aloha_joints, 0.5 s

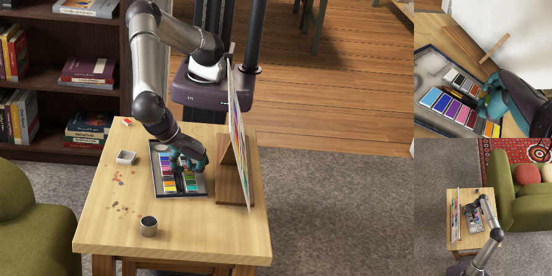R joints 32 61 51 66 -7 77 -103, 591 34 16, 0 0 -100, -32 95 0, 9, tips 17 29 106, 18 62 108, 7 43 75, -10 40 66, -21 39 60. Torso joints 546. Base. Camera 1713 166 818, -85 -7 -52, -13 99 9
[0.556, 1.059, 0.882, 1.152, -0.120, 1.348, -1.804, 0.10, 0.017, 0.029, 0.106, 0.018, 0.062, 0.108, 0.007, 0.043, 0.075, -0.010, 0.040, 0.066, -0.021, 0.039, 0.060, 0.546, 0.000, 0.000, 0.000]

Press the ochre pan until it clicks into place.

[0.550, 1.091, 0.869, 1.153, -0.131, 1.322, -1.818, 0.02, 0.018, 0.034, 0.104, 0.019, 0.055, 0.105, 0.007, 0.043, 0.072, -0.010, 0.040, 0.064, -0.021, 0.039, 0.057, 0.545, 0.000, 0.000, 0.000]
